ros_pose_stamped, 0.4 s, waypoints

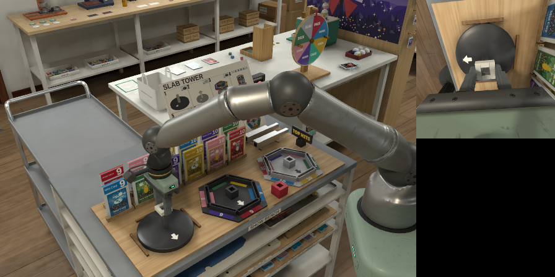R 663 49 969, 1 0 -100, 72 -69 1, 36. Base. Camera 389 890 1741, 14 -84 -53, -99 -15 -2
pose: {position: {x: 0.6629, y: 0.0489, z: 0.9688}, orientation: {x: 0.921, y: 0.391, z: 0.005, w: 0.001}}
gripper: {position: 0.0357}
base: {forward: 0.0000, left: 0.0000, turn_left: 0.000}

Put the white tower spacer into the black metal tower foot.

pose: {position: {x: 0.6629, y: 0.0487, z: 0.9240}, orientation: {x: 0.921, y: 0.390, z: 0.001, w: -0.004}}
gripper: {position: 0.0005}
base: {forward: 0.0002, left: 0.0001, turn_left: 0.000}
